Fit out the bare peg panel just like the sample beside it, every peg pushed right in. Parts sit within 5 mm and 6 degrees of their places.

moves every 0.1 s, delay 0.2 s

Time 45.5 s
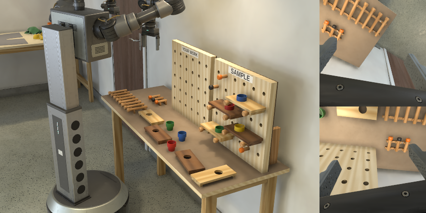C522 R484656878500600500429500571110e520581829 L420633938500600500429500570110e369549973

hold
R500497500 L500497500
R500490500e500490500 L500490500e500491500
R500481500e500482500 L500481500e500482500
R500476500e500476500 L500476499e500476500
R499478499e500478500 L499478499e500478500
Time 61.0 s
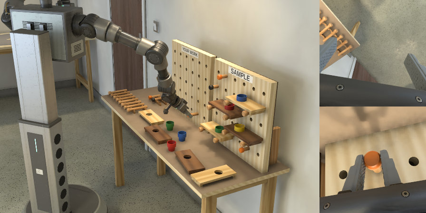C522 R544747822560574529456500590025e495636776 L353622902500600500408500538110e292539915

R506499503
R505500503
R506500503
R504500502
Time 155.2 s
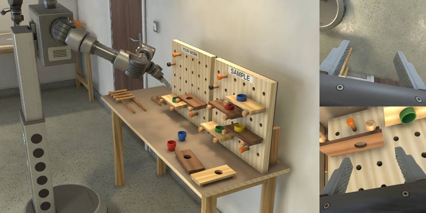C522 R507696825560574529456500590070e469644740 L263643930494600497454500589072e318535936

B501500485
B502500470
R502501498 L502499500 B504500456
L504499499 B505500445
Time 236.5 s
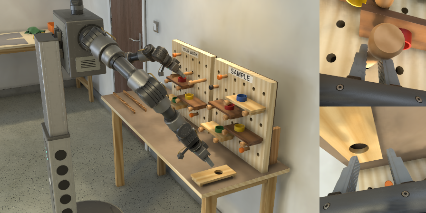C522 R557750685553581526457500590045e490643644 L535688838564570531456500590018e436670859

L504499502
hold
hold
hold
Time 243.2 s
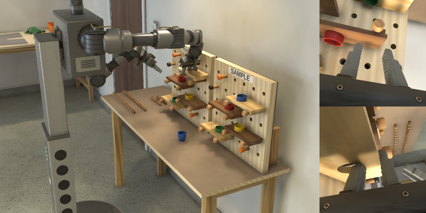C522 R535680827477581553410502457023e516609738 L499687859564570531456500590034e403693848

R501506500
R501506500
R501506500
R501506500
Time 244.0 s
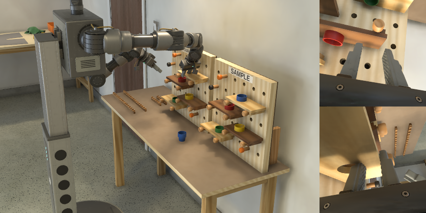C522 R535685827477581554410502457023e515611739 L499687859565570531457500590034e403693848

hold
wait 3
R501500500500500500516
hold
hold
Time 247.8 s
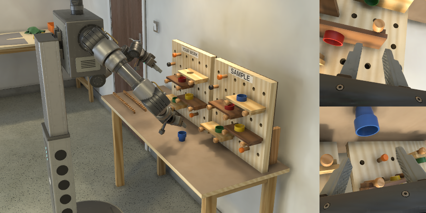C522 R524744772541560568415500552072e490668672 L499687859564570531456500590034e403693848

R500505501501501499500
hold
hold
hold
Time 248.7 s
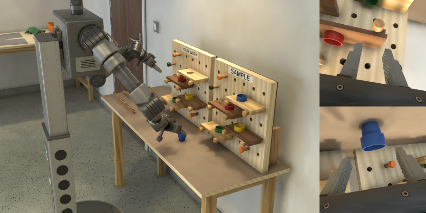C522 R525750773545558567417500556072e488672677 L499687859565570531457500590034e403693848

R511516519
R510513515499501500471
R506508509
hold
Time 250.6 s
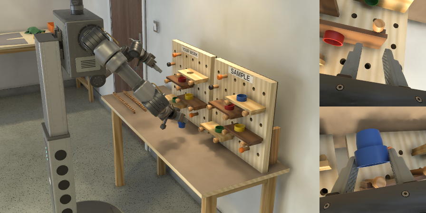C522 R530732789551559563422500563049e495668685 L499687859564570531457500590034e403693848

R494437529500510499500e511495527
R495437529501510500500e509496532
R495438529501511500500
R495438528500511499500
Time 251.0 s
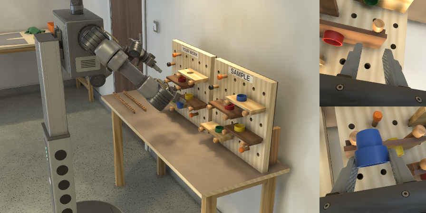C522 R528707801560558555432500573049e499666695 L499687859564570531457500590034e403693848

R495438529500510499500
R497441528500510499500
R502448527500510500500
R516458527500510499500
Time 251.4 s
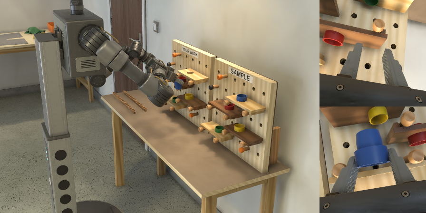C522 R526682812567557547443500582049e496669714 L499687859564570531456500590034e403693848

R529471528501509499500
R536486525501507499500
R536498522500504500500
R530506516
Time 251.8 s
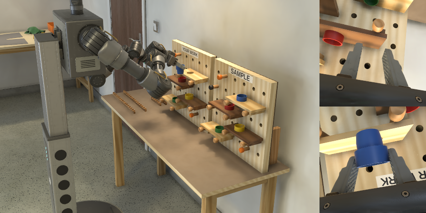C522 R533667823573557538454500589049e498662731 L499687859564570531456500590034e403693848

R521507510
R511506504
hold
R500501500
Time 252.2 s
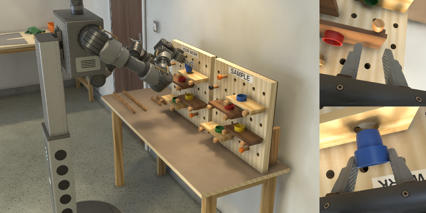C522 R544669829574557535457500590049e499659735 L499687859564570531457500590034e403693848

hold
hold
R500501500501500499500
R501502500
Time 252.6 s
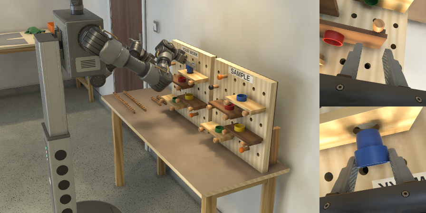C522 R544670829574557536456500590049e499659735 L499687859564570531457500590034e403693848

R501503500
R501504500500500499500
R500505500
R501506500
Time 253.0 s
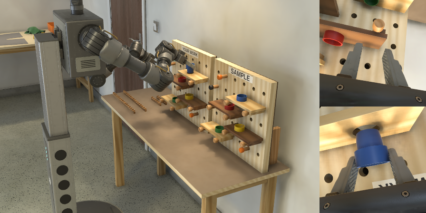C522 R545671830575556536456500590049e500658734 L499687859564570531457500590034e403693848

R500506500
hold
hold
R500500500
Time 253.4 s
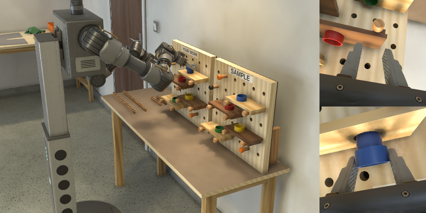C522 R545673830575555536457500590049e500658734 L499687859564570531457500590034e403693848

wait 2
R500503500
R500508500
R501512500
R501512500
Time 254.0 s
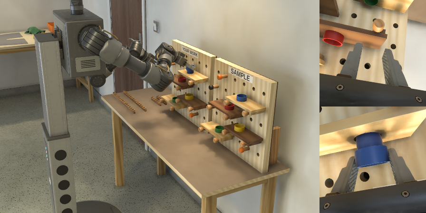C522 R545674830575555536457500590049e500658733 L499687859564570531457500590034e403693848

R501509500
hold
R501502500
R500501500500500500517
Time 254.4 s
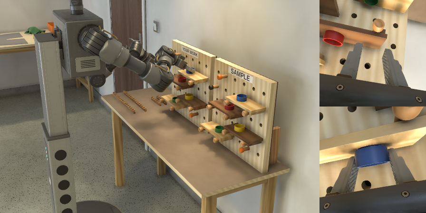C522 R545678830575555536457500590049e500659733 L499687859565570531457500590034e403693848

hold
hold
hold
hold
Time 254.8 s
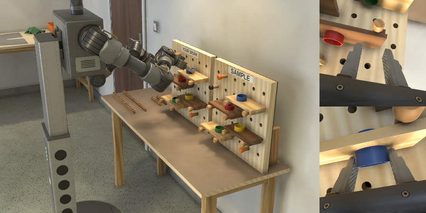C522 R545678830575555536457500590062e500659733 L499687859564570531457500590034e403693848

hold
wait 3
R496496498
R489492495
R480486490
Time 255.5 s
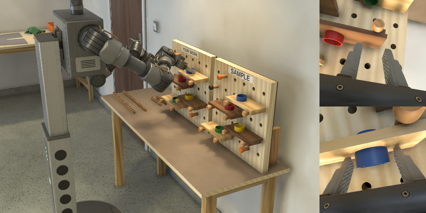C522 R545678830575555536457500590066e500659733 L499687859564570531457500590034e403693848

R472481486
R464480482
R457484479
R453488477500500501500
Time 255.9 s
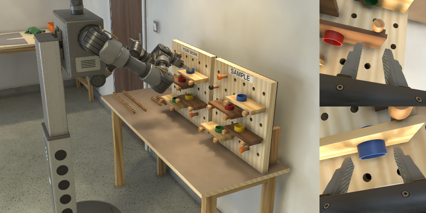C522 R536672825575555536456500590066e500660729 L499687859564570531457500590034e403693848

R454490477e497505495
R461492481e496505499
R471494487e497503501
R483496492e499501502
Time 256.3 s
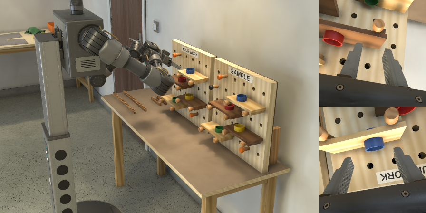C522 R518667817575556537456500590066e500661726 L499687859564570531456500590034e403693848

R493499497499500501500e499500502
R499500499e499500501
Re499500501
hold
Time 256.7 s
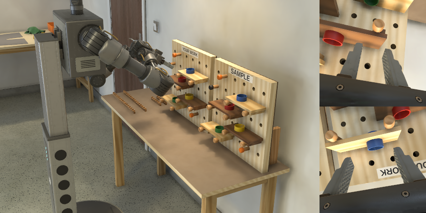C522 R512666814574556536456500590066e500662727 L499687859564570531456500590034e403693849

hold
hold
hold
hold
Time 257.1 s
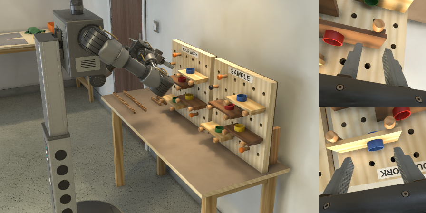C522 R513666814574556536456500590066e500662727 L499687859564570531457500590034e403693849

hold
hold
hold
hold
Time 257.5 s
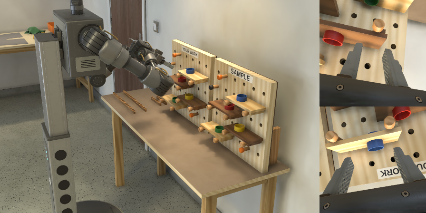C522 R513666814574556536456500590066e500662727 L499687859564570531457500590034e403693849

done
